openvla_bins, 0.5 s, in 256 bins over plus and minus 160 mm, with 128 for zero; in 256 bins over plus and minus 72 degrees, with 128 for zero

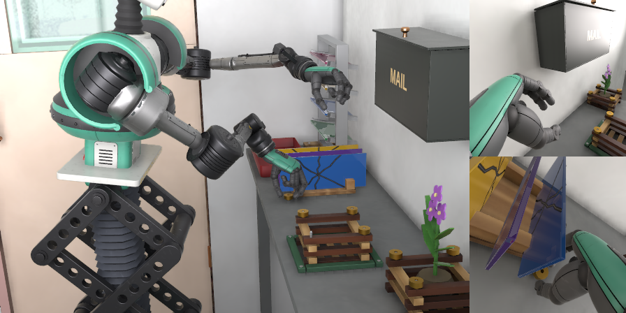R 150 102 1758, 4 95 30, 98 1 -18, 29, tips 15 25 124, 24 69 125, 6 69 125, -10 40 66, -21 39 60. L 252 -142 1618, 9 88 -47, -81 34 49, 32, tips 15 -23 124, 24 -71 125, 6 -70 125, -10 -40 66, -21 -39 59. Base. Camera 641, -4 -96 -29

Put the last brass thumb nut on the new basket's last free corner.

128 132 130 128 128 128 77 128 128 128 128 128 128 128 128 128 128 128 128 128 128 128 128 128 128 128 128 128 85 128 128 128 128 128 128 128 128 128 128 128 128 128 128 128 128 128 128
